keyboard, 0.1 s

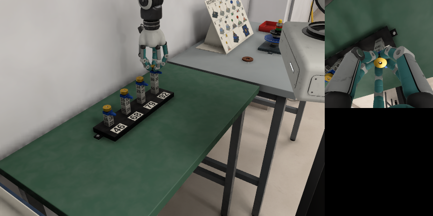R -45 461 1054, 0 100 0, 90 0 -45, 23, tips 0 -16 146, 17 -6 146, 13 17 146, -13 17 146, -16 -6 146. Base. Camera 599, -1 53 85, 100 2 0

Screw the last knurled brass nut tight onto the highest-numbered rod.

> x13 thumb 0 -3 1 index 4 -2 1 middle 2 4 1 ring -2 3 1 little -4 -1 1
